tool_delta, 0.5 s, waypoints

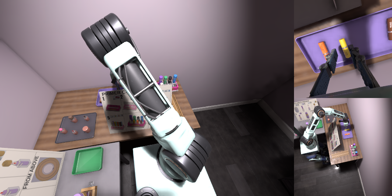R -186 626 537, -4 100 3, -99 -3 -10, 35. Base. Head -10 54. Camera 735, 0 81 59, 100 0 0

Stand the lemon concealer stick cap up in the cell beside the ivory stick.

R511500577502503490500 B500500500 E500500
